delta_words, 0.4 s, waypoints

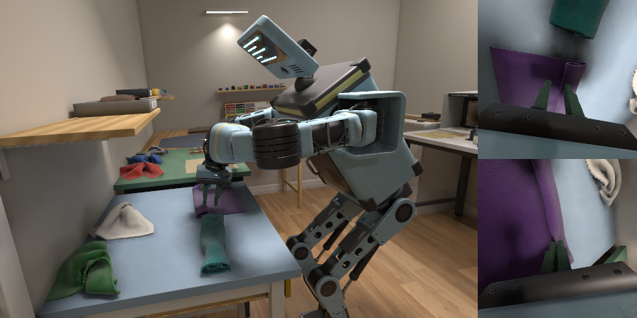R -157 374 1012, -58 74 -33, -74 -65 -14, 4. L -114 366 865, -20 98 7, -97 -18 -19, 26. Base. Camera 1162, -1 25 97, 100 5 0

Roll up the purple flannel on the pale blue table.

R right 0 tipaway 0 close 4 L left 12 up 11 near 2 tipaway 2 tipright 11 B500500500
